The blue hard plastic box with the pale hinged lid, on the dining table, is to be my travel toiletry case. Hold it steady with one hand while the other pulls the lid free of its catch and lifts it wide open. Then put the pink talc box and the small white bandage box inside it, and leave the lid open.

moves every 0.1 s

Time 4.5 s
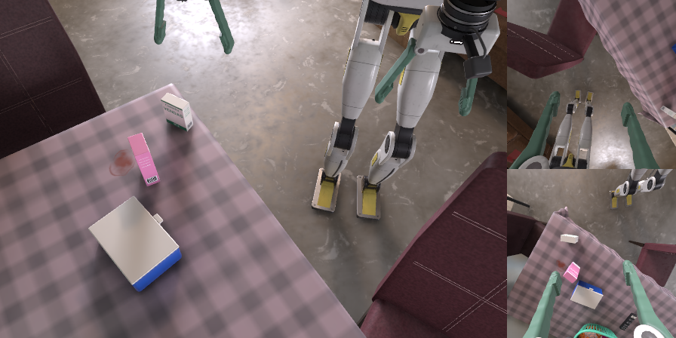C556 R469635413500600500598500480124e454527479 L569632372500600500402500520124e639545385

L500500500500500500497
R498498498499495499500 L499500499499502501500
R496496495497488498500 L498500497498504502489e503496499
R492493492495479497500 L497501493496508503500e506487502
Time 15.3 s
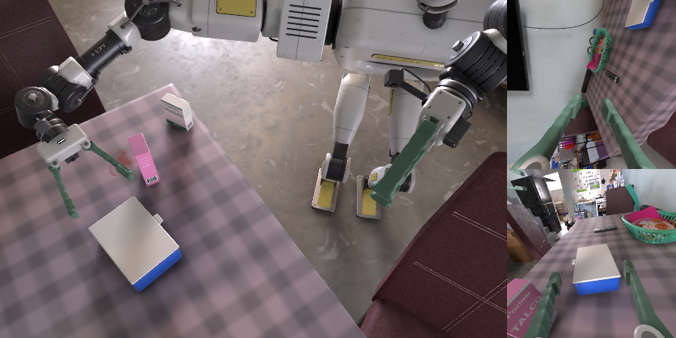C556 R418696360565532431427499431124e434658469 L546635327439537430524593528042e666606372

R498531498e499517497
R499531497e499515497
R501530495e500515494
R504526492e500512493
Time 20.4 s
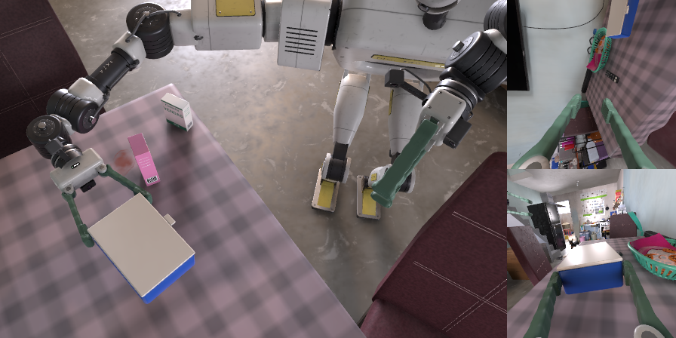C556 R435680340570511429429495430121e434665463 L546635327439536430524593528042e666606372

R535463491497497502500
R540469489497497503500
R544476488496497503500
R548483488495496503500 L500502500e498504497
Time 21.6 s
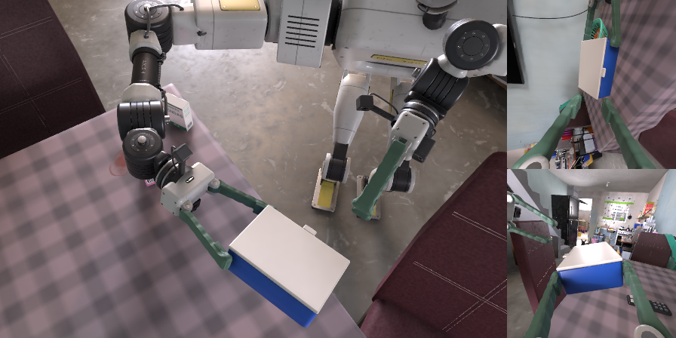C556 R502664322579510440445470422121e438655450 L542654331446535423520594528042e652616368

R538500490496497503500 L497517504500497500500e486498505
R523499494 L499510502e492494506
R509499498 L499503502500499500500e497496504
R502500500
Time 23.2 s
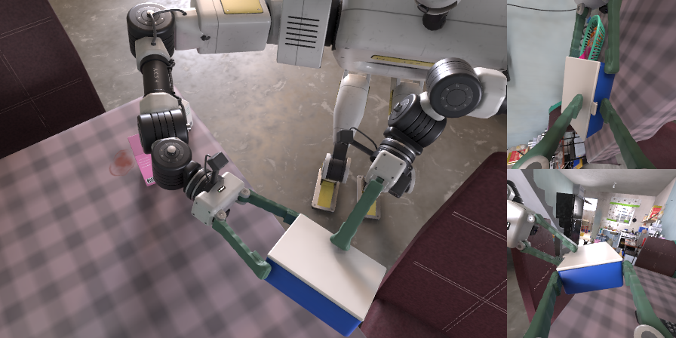C556 R513664319581511442448466422121e440653444 L534665321445538426516592535036e649630361

L500499500500500500464
hold
hold
L500500501
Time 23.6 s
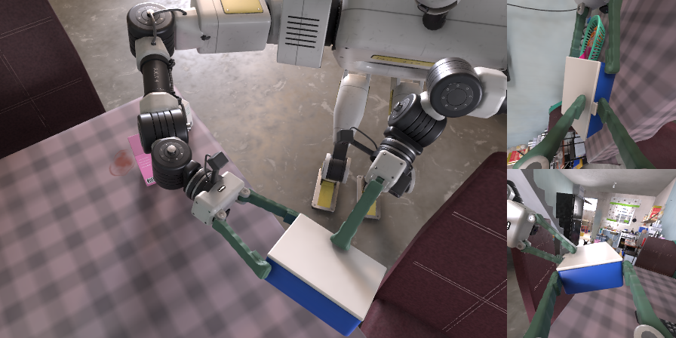C556 R513664319580511442448466422121e440653444 L534665321445538426516592535024e649630361

hold
hold
R500500500498500500500
hold
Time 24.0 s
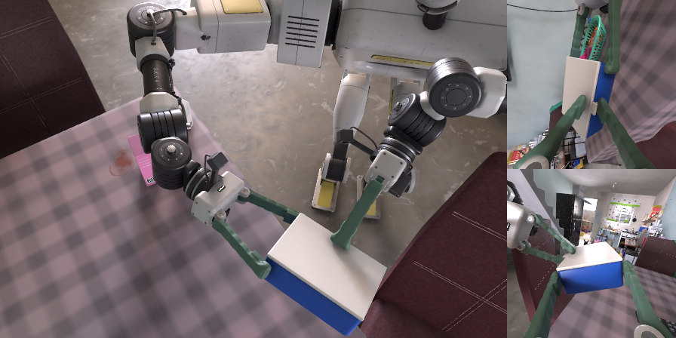C556 R513664319581510442448467422121e440653444 L534665321445537425516593534022e649630361

hold
L500498501503500498500
L501495501506500496500
L501492502509500495500
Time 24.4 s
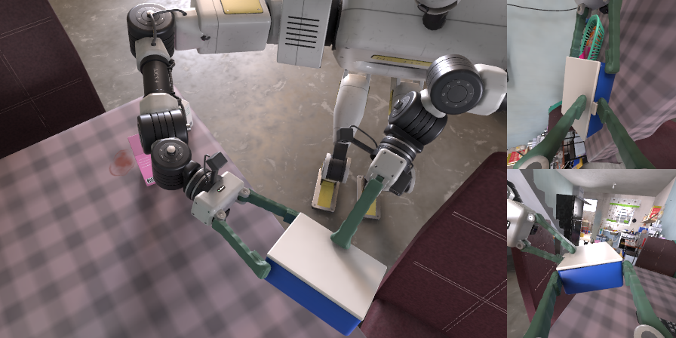C556 R513664319581510442447467422121e440653444 L535664321445541427518591537022e648628362

L502490503510500494500
L502492503509500495500
L501495502506500496513
L500499501504500497500
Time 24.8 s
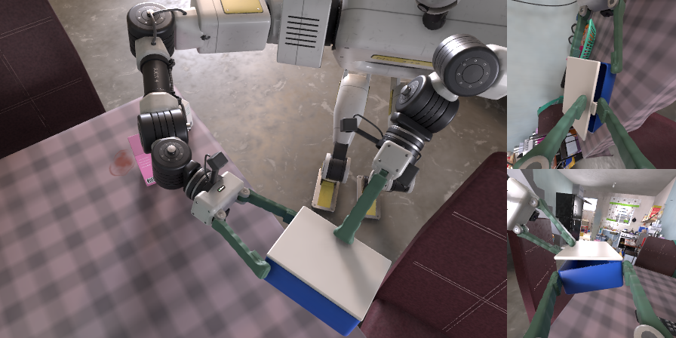C556 R513664319580510442448466422121e440653444 L536660322448552432525585546022e647624365

R501499500 L499500500502500499500
hold
L501499499
L501494499499500501500
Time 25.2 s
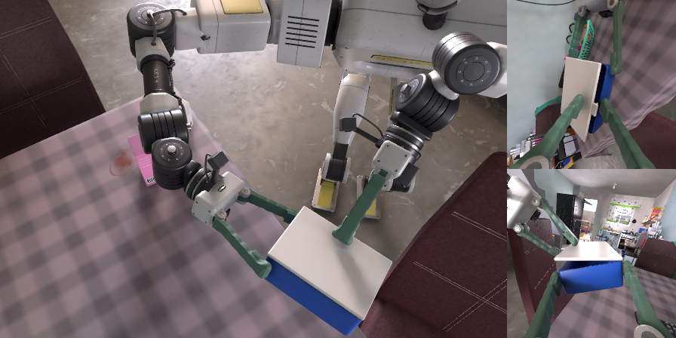C556 R513664319581510442448465422121e440653444 L535660322449554433525584548035e646624365

L500488499497500502500
L500479498496499502500
L500470496495499503500
L498465494494500504500e505487506
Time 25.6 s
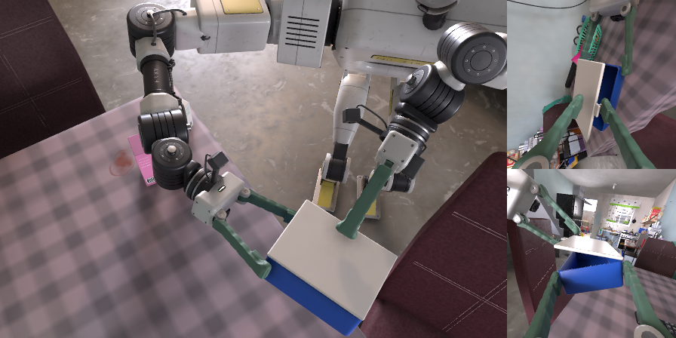C556 R513664319581510442448465422121e440653444 L535653321448549430523587544035e647621366

L497463490493500505500e504487506
L494462487493499505500e500493504
L492463485493499505500e496504499
L489466482493500505500e493513495
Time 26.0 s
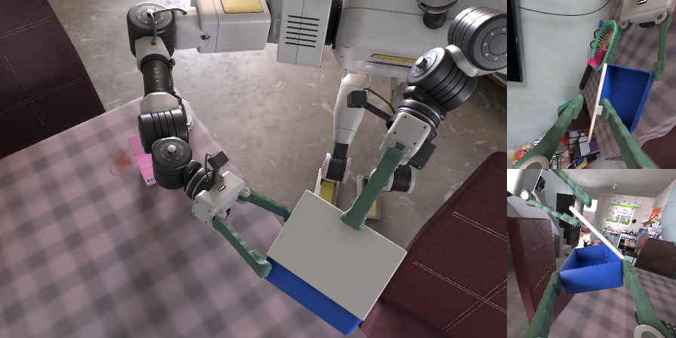C556 R513664319581510442448465422121e440653444 L533635316445537425516593534035e647618368

L488469478492500506500e492516493
L485473474492499506500e490516495
L483478473492499506500
L482484474493499505500
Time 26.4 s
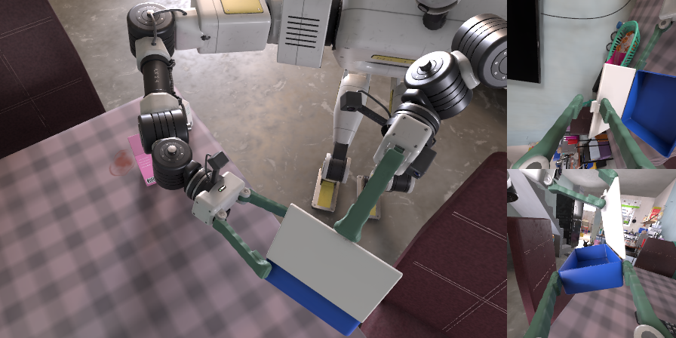C556 R513664319581510442448466422121e440653444 L527623305443525421508597524035e642624366

L485490478494500504500
L489496485495500503500
L494498491
hold
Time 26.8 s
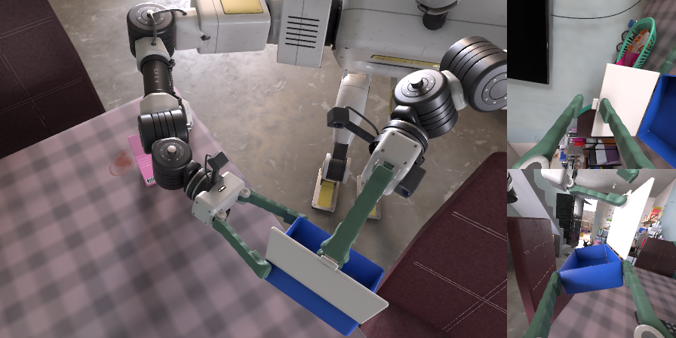C556 R513664319581510442448466422121e440653444 L522620297443518420504598519035e639626367

L499500500499500501500
L500500501
hold
L501499502
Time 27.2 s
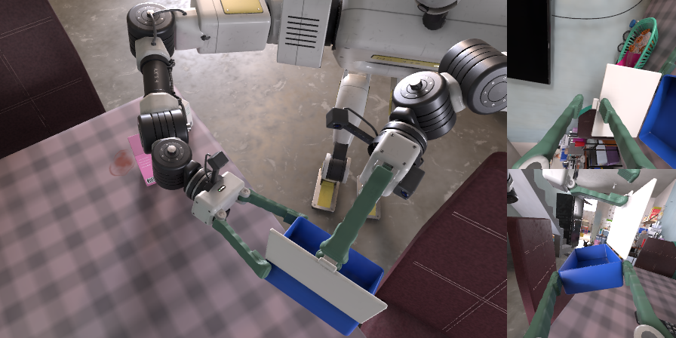C556 R513664319581510442448465422121e440653444 L522620297443517419504598518035e639626366

L503497511
L507494524500500500540
L511491539500500500540e507498499
R498500501 L515487548500500500540e504497500
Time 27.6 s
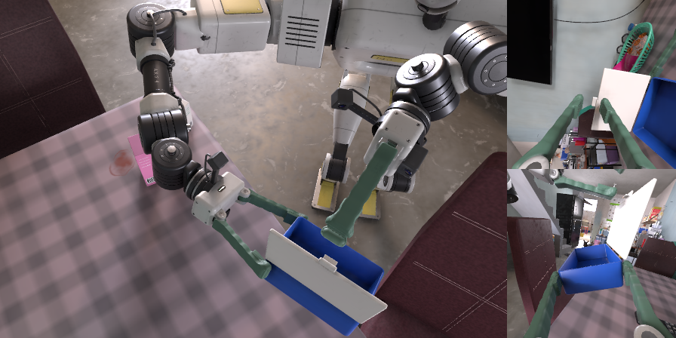C556 R513664319581510442448465422121e440653444 L524618308443516420503598518035e642625366

R488501504502501499500 L513489542500500500540e502491504
R475503507503502499500 L508492530500500500540e499489506
R458506512504503498500 L503496516501500499532e498492505
R446508515505503498500 L501500505
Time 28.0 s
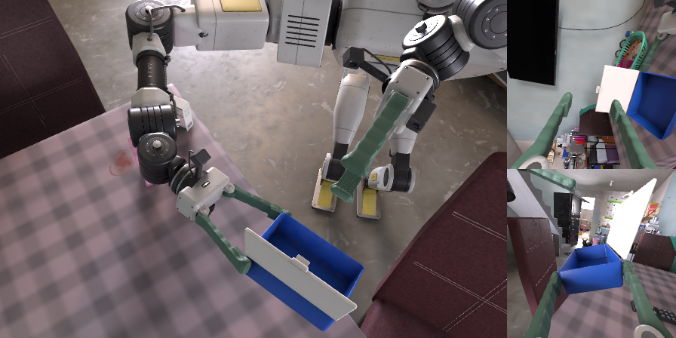C556 R503666323579512440445470422121e438654450 L529614321442516420503598517086e642622367

R441509516506504498500
R442509516507504498500e494507521
R442509517506504498500
R442510517506504498500
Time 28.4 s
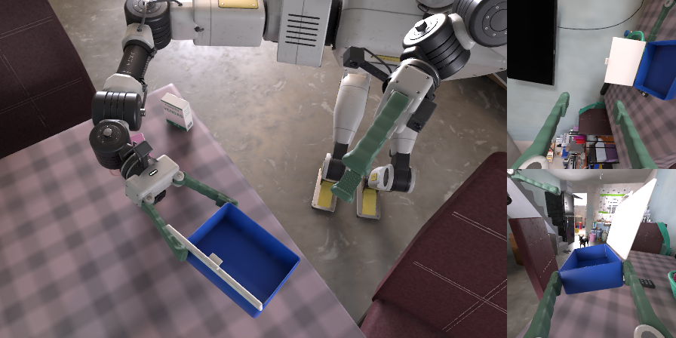C556 R480669329576515437441478423121e435657460 L529614321442517420504598518090e642622368

R443511517506505497500
R445513517506505497500
R446517518506504498500
R447521519506504498500
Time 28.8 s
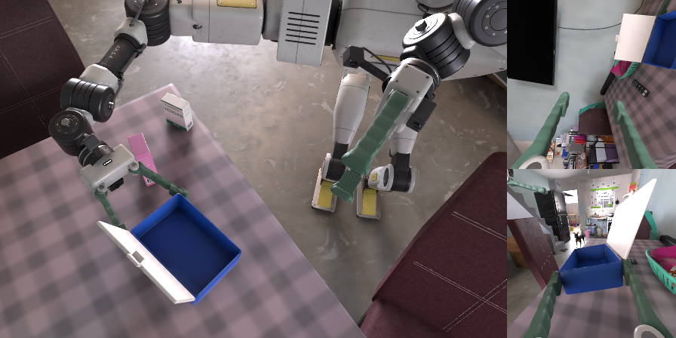C556 R452676338572519434434489425121e435658465 L529614321442517420504598518090e642622368

R449525519505504498500
R451528520505505498500
R453530520505505498500
R457530518504504498500
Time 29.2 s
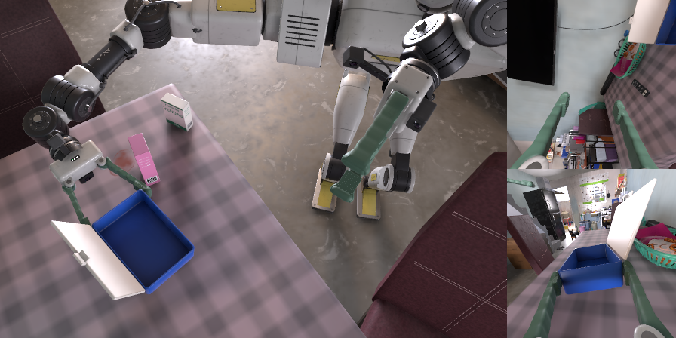C556 R430688347568522431429497429121e434661465 L529614321442517420504598518090e642622368

R468532513504503499500
R480533508504502501500 L500500500
R491530504503501502500
R498528501502500502500
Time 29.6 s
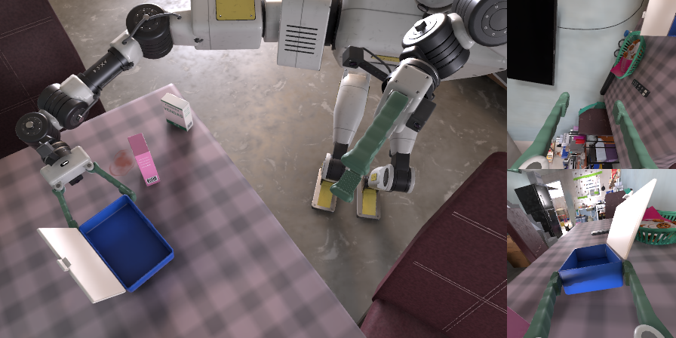C556 R420701351566526430427501431121e434666462 L529614321442517420504598518090e642622368

R500524500502500502500
R500522500
R500516500502500502500
R500511500502500502510
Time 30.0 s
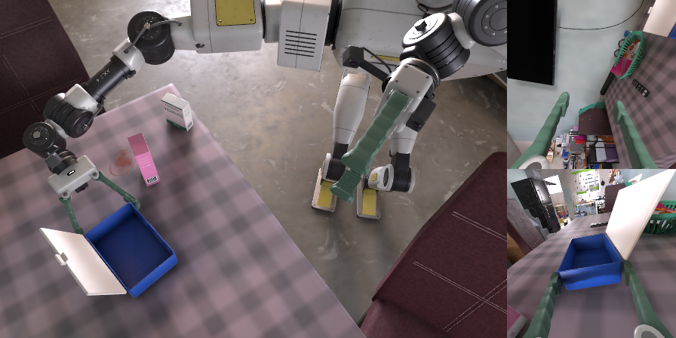C556 R419711351566530431427500431121e435670460 L529614321443517420504598518090e642622368

hold
hold
hold
R500500499
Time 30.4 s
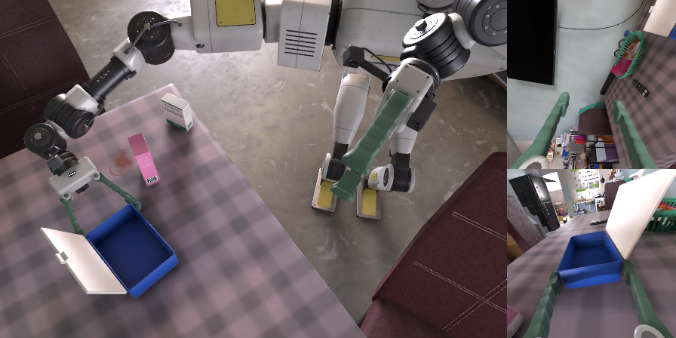C556 R419713351565531431427500431124e435669460 L529614321443517420504598518090e642622368

hold
hold
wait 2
R491498510
R483495519
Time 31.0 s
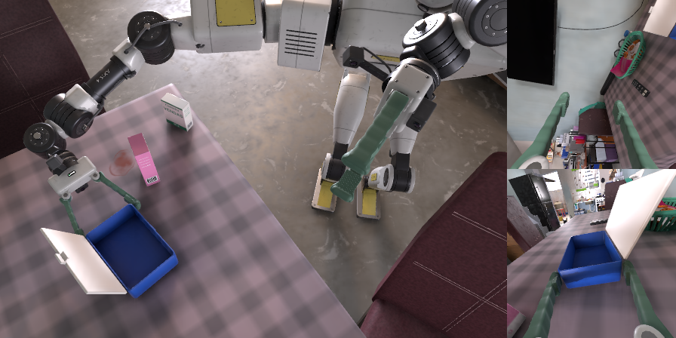C556 R418712353565531431427500431124e435669460 L529614321442517420504598518090e642622368

R484488520
R490480517501501501500
R494477514
R499478510502501501500
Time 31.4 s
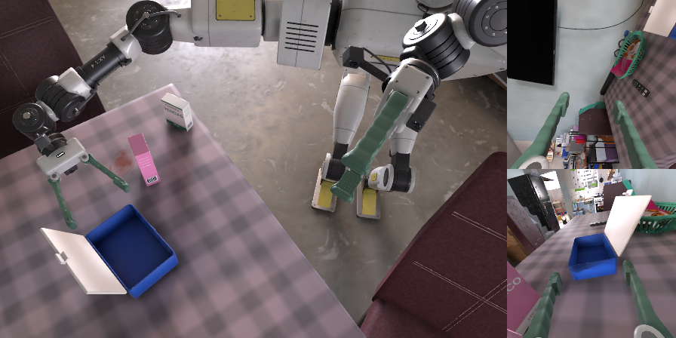C556 R413705360564532430426500432124e434665466 L529614321443517420504598518090e642622368

R501481506502501501500
R502480504
R503480504502501501500
R503481504e502483507
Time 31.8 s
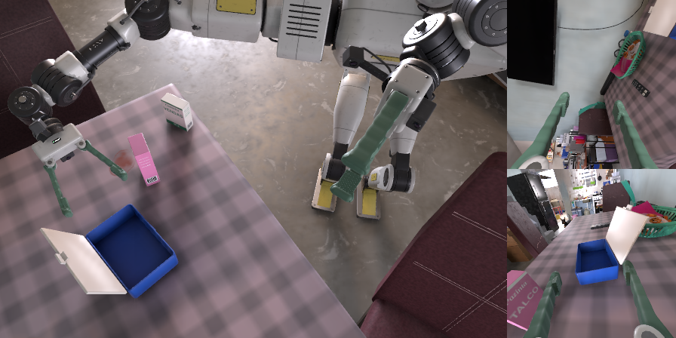C556 R413696362562535430425501434124e434657471 L529614321442517420504598518090e642622368

R503476505502501501500e503481509
R503472507502501502500e503482502
R504467508502501502500e504480500
R506462511503502502483e504475500
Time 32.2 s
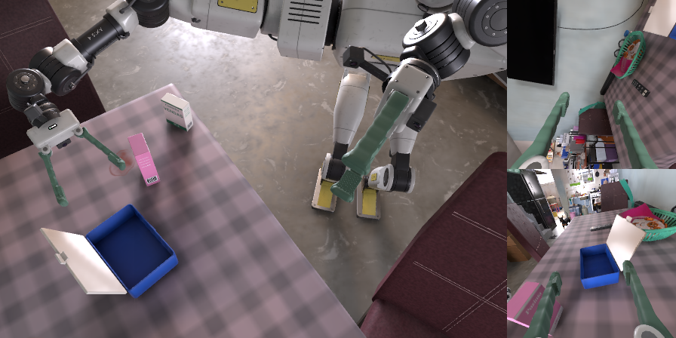C556 R414688364560538430424501435124e435650472 L529614321442517420504598518090e642622368

R510464515504502502500e509463517
R511470518505503503500e512456535
R513474522507504504460e515456545
R514482530509506505468e516465552
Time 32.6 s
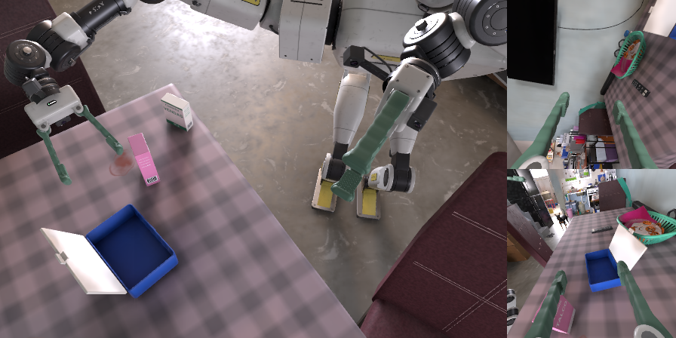C556 R417675368557543430422502438098e438637479 L529614322442517420504598518090e642622368

R517488537511508507500e498514528
R521495544513508508500e488546513
R527502554516507509500
R535507567519504510500
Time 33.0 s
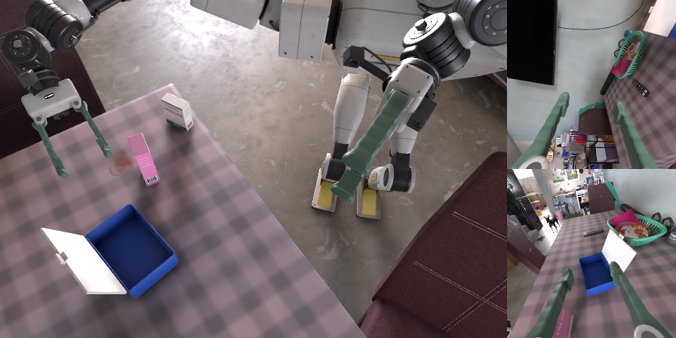C556 R415670365547543423415501448075e438639484 L529614321442517420504598518090e642622368

R540510577520500510500e491546520
R542514582521497510500e493541520
R540516578520495509500e496532522
R535517568517495508500e498525519
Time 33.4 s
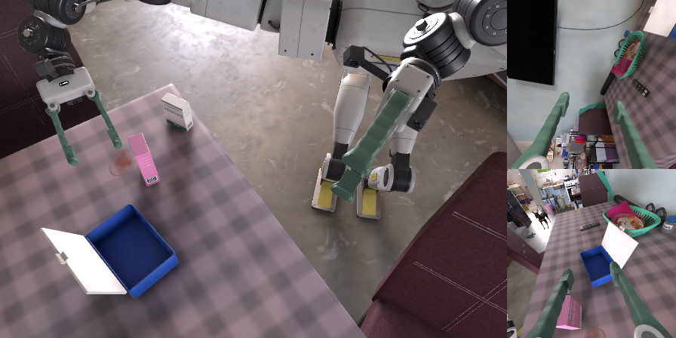C556 R419670372540551424411501454075e436649489 L529614322442517420504598518090e642622368

R526515550513496507500e500514515
R518512533510498505500e502503514
R512511521507499503500e502500512
R508510515506501502500e503497513
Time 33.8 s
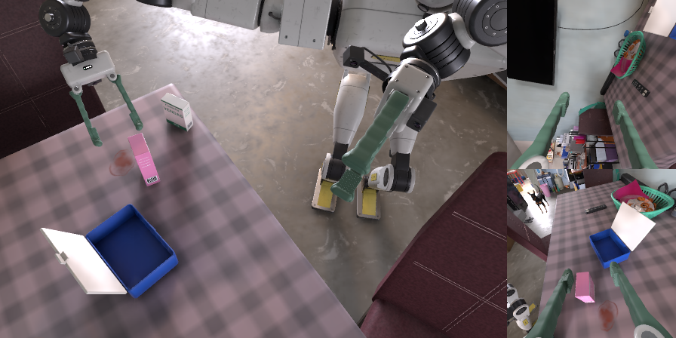C556 R427675387538563432412501452075e436654494 L529614321442517420504598518090e642622368

R506508511505502502500e503497513
R505507509503502502500
R506510510503502502500
R507514512504502502500
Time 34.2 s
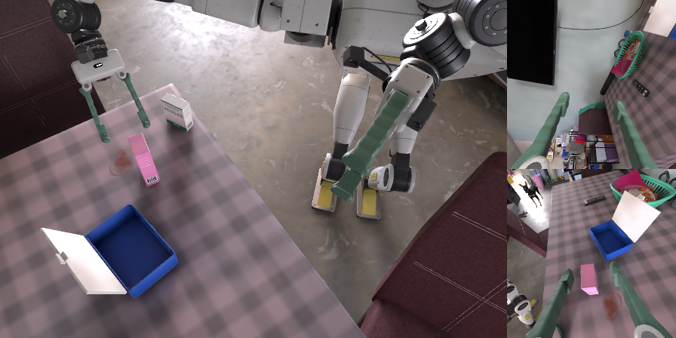C556 R429679392533568435411500455075e437654500 L529614321442517420504598518090e642622368

R506512511503502502500
R503506506
hold
hold
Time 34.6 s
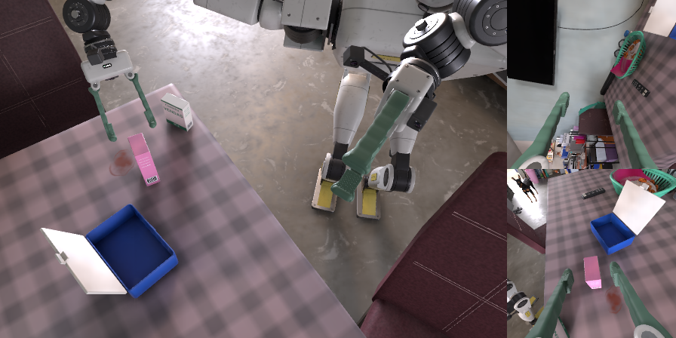C556 R431682395530570436410500457075e439652506 L529614322442517420504598518090e642622368

R501506497e502494502
R503513494501500500492e503492505
R504521492
R505525490500501499482
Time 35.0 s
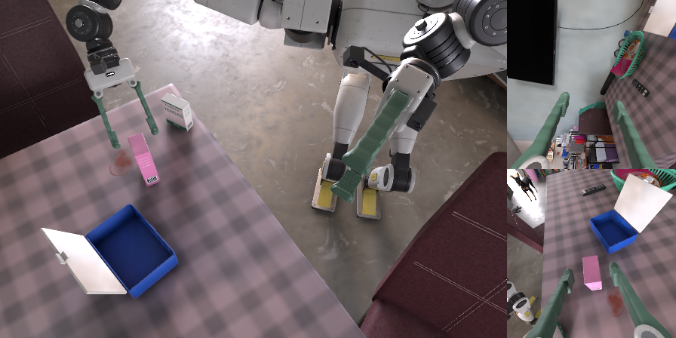C556 R432687393531571437410500457068e440650507 L529614322442517420504598518090e642622368

R504521491
R502513495500500500500
R501505498
hold
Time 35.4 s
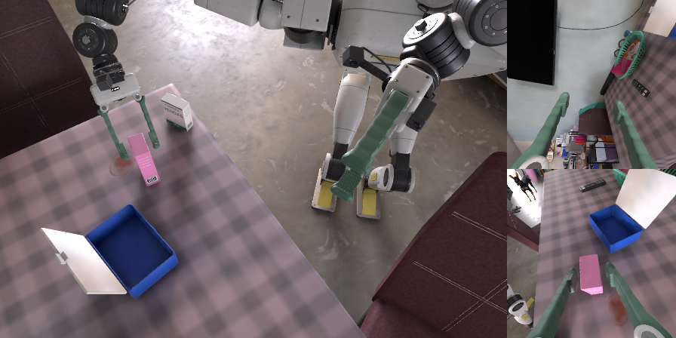C556 R433694390531571437410501457057e439652507 L529614321442517420504598518090e642622368

hold
R500500500500500500466
R500500500
hold
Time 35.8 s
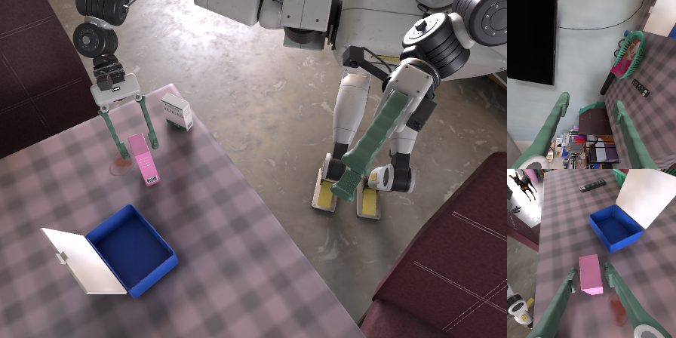C556 R433694390531571437410501457052e439652507 L529614321442517420504598518090e642622368

hold
hold
hold
hold
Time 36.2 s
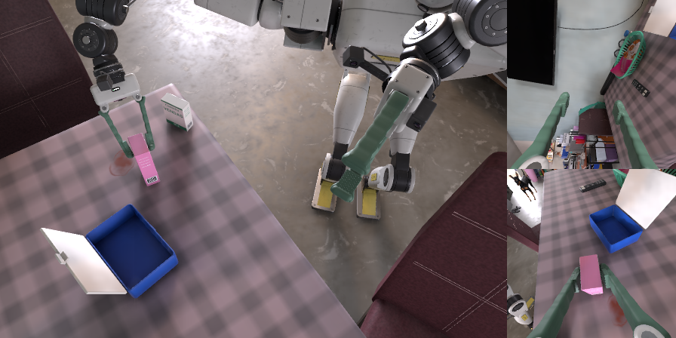C556 R433694390531571437410501457033e439652507 L529614321442517420504598518090e642622368

hold
R500491501
R500483501
R500484498499500501500e497504492
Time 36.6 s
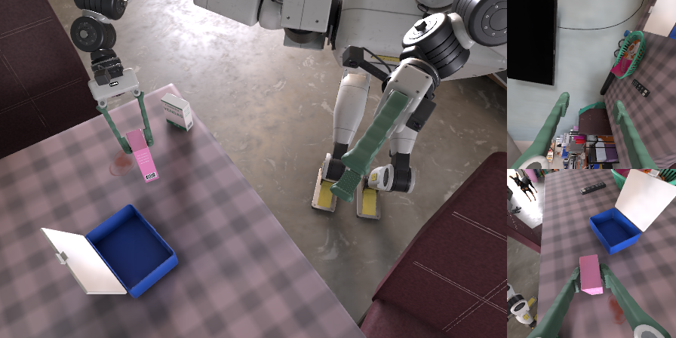C556 R433690390531571437410501457033e439651506 L529614321443517420504598518090e642622368

R500490497
R500494496500499500500
R500495496
R501494496
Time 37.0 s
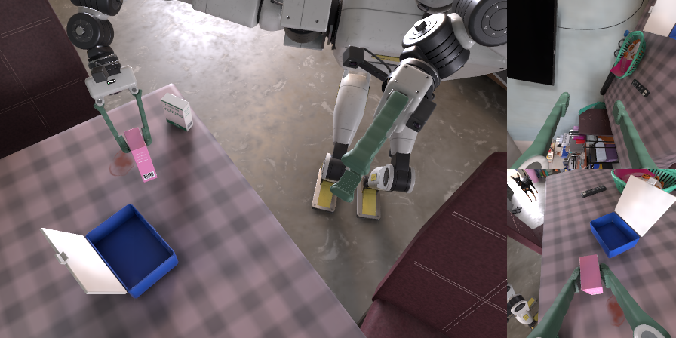C556 R433687389531571437410500456033e438654502 L529614321443517420504598518090e642622368

R501494497
R500494497500499500500
R500495496
R501495496
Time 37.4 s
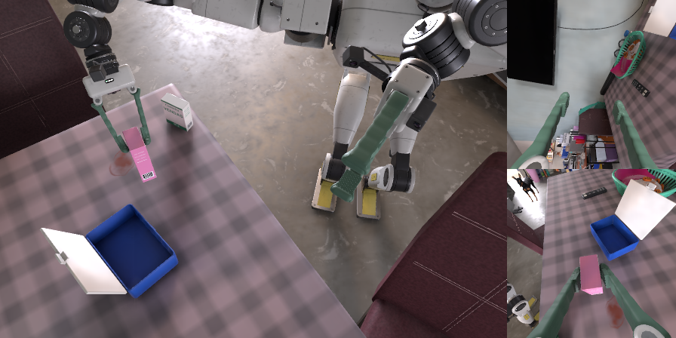C556 R433684387532571437410500455033e436656498 L529614321443517420504598518090e642622368

R501494497
R500495498
R500495497500499500500e499499495
R500495497e500494498
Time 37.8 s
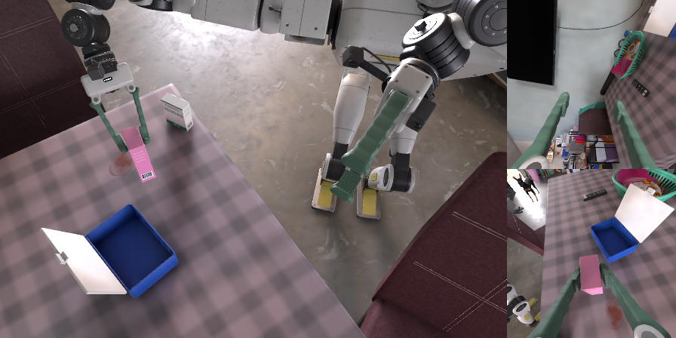C556 R433682386532571437411500455033e435658494 L529614321443517420504598518090e642622368

R501494496e500493498
R501493495499499500500e502486499
R500493491
R501492488500499500500
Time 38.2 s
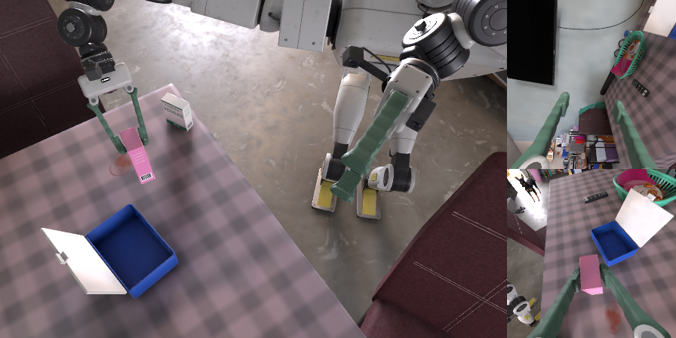C556 R434680383533571438411500454033e436651494 L529614322443517420504598518090e642622368

R501492487500498500500
R501492487499498500500
R500492487499498500500e505479495
R500492488e506477493
